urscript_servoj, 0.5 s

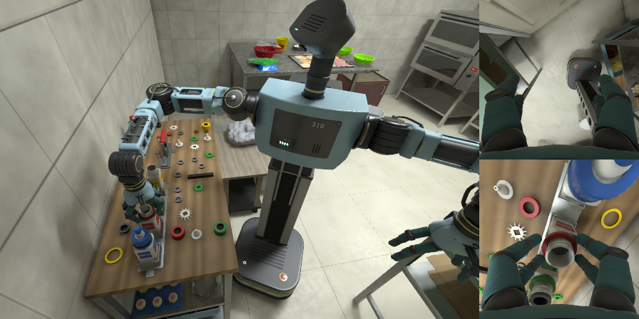R joints 48 86 -56 107 86 -83 59, 407 -430 992, 0 1 -100, 78 -63 -1, 49, tips 19 -33 130, 19 32 131, -19 33 131, -19 -32 130. L joints 107 86 -89 124 -79 104 -50, 362 340 1140, 0 0 -100, 0 -100 0, 112, tips 19 66 131, 19 -66 131, -19 -66 131, -19 66 131. Torso joints 780. Base. Camera 724 -18 1628, -72 -22 -66, -33 94 5
servoj([0.8397, 1.5018, -0.9792, 1.8604, 1.4937, -1.4473, 1.0294]) # right
rq_move(144) # right
set_thumb([0.019, -0.033, 0.130]) # right
set_index([0.019, 0.032, 0.131]) # right
set_middle([-0.019, 0.033, 0.131]) # right
set_ring([-0.019, -0.032, 0.130]) # right
servoj([1.8588, 1.4971, -1.5497, 2.1689, -1.3764, 1.8123, -0.8757]) # left
rq_move(0) # left
set_thumb([0.019, 0.066, 0.131]) # left
set_index([0.019, -0.066, 0.131]) # left
set_middle([-0.019, -0.066, 0.131]) # left
set_ring([-0.019, 0.066, 0.131]) # left
set_torso([0.780])
set_base([0.000, 0.000, 0.0000])

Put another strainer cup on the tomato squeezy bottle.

servoj([0.9348, 1.5136, -0.8813, 1.8564, 1.5544, -1.6301, 1.0825]) # right
rq_move(133) # right
set_thumb([0.019, -0.034, 0.131]) # right
set_index([0.019, 0.035, 0.132]) # right
set_middle([-0.019, 0.034, 0.132]) # right
set_ring([-0.019, -0.035, 0.131]) # right
set_base([0.000, 0.000, 0.0005])
